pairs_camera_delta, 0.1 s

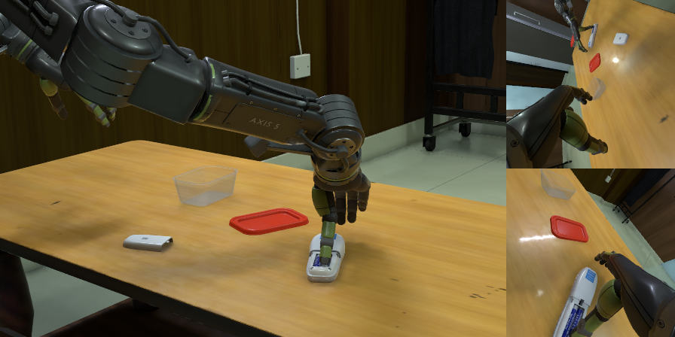R 110 105 1175, 4 96 29, 17 -29 94, 96, tips 15 -29 113, 22 122 114, 4 123 115, -12 123 111, -28 118 91. L -299 -95 1451, 30 71 64, -85 -10 51, 88, tips 15 5 124, 24 -98 126, 6 -98 125, -10 -41 66, -21 -39 60. Camera 430, -3 -97 -26

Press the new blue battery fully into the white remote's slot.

R: position x=-2 y=+8 z=+3 rotation rx=+0.9 ry=-0.1 rz=+0.2 thumb thumb_x=-1 thumb_y=+1 thumb_z=+0 middle middle_x=+0 middle_y=+1 middle_z=+0 ring ring_x=+0 ring_y=+0 ring_z=+0 little little_x=+0 little_y=+1 little_z=+0 | L: position x=+0 y=+0 z=+0 rotation rx=+0.0 ry=+0.0 rz=+0.0 thumb thumb_x=+0 thumb_y=+1 thumb_z=+0 index index_x=+0 index_y=+0 index_z=+0 middle middle_x=+0 middle_y=+0 middle_z=+0 ring ring_x=+0 ring_y=+0 ring_z=+0 little little_x=+0 little_y=+0 little_z=+0
